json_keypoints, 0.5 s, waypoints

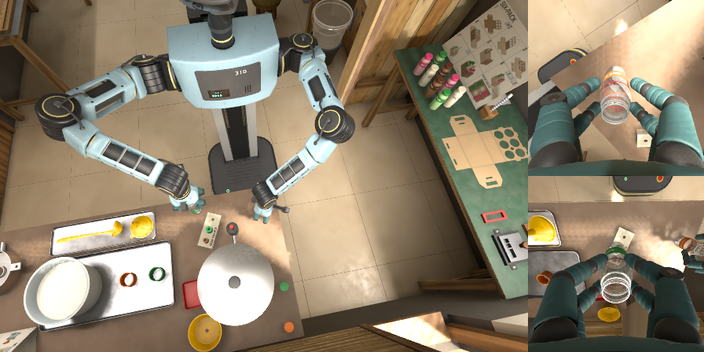R 425 -197 270, -1 0 -100, 1 100 0, 18, tips 19 -17 130, 19 18 131, -19 17 131, -19 -18 131. L 455 47 92, 0 1 -100, 87 -50 0, 35, tips 19 25 131, 19 -26 131, -19 -26 131, -19 26 131. Base. Camera 724 -12 1192, -35 7 -93, 19 98 0
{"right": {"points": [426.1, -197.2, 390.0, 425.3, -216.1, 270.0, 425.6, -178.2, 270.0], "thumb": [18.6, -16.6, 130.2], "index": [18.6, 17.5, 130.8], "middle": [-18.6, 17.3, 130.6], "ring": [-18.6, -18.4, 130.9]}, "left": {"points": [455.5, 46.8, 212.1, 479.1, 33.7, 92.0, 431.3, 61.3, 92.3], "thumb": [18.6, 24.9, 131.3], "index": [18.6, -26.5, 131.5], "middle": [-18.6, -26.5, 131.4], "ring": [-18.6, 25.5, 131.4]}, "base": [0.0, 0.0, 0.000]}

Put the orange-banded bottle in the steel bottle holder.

{"right": {"points": [424.9, -197.6, 390.0, 424.7, -209.1, 270.0, 424.7, -185.8, 270.1], "thumb": [18.7, -6.0, 125.9], "index": [19.6, -1.7, 123.4], "middle": [-17.6, -1.7, 122.5], "ring": [-17.6, 2.7, 121.9]}, "left": {"points": [455.3, 46.4, 208.6, 466.8, 40.2, 88.6, 443.8, 53.7, 88.6], "thumb": [18.6, 16.1, 131.3], "index": [18.6, -16.0, 131.4], "middle": [-18.6, -16.0, 131.4], "ring": [-18.6, 15.3, 131.4]}, "base": [-0.1, 0.1, 0.000]}
